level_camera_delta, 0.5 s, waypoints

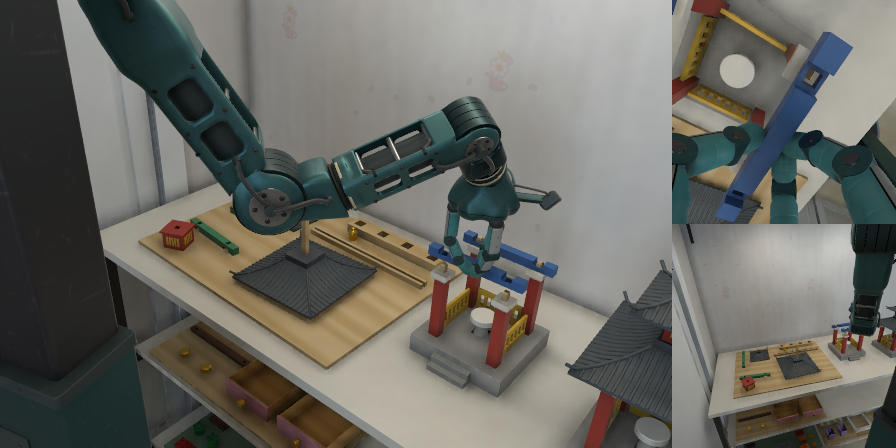R 217 532 814, -1 100 -3, -66 -3 -75, 8, tips 0 -24 152, 6 3 153, -6 3 153. Base. Camera 732, 1 50 87, 100 -2 0

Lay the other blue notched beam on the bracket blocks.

R499503499501500500504t500512495i482489488m518489487 B500500500
